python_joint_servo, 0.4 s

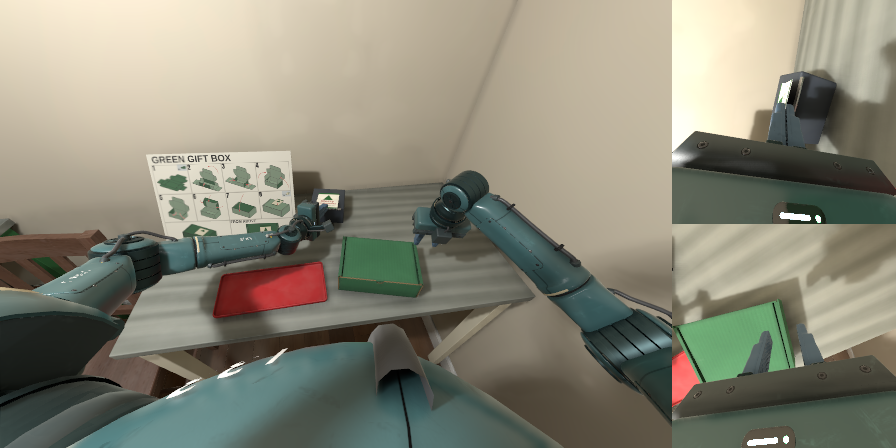R joints 51 26 -52 94 45 -95 43, 534 -135 918, 26 3 -96, 8 -100 -1, 36. L joints 50 38 -83 81 -37 -33 25, 648 172 879, 95 -22 -24, -26 -6 -96, 0. Torso joints 436. Base. Head 12 45. Camera 109 17 1366, 69 15 -71, 21 -98 0
right.servo_j([0.892, 0.462, -0.908, 1.633, 0.780, -1.666, 0.756])
right.gripper.move(0.036)
left.servo_j([0.880, 0.665, -1.445, 1.413, -0.638, -0.571, 0.433])
left.gripper.move(0.000)
torso.move(0.436)
base.move(0.000, 0.000, 0.000)
head.move(0.209, 0.787)

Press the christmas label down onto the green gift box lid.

right.servo_j([0.893, 0.462, -0.908, 1.634, 0.780, -1.668, 0.757])
left.servo_j([1.058, 0.739, -1.572, 1.648, -0.238, -0.694, 0.222])
left.gripper.move(0.002)
head.move(0.211, 0.787)
